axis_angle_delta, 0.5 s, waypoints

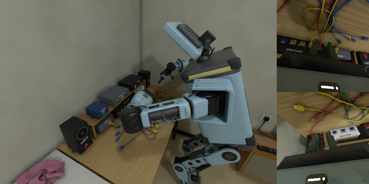R 479 -404 140, 50 0 -87, 0 100 0, 28. L 492 140 99, 49 0 -87, 0 100 0, 28. Base. Camera 105 805 706, 41 -78 -48, -89 -46 -1

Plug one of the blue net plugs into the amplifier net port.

right position: 0.0 0.0 0.0
left position: 0.7 6.5 -0.4; rotation: 0.00 0.00 1.00 26.2
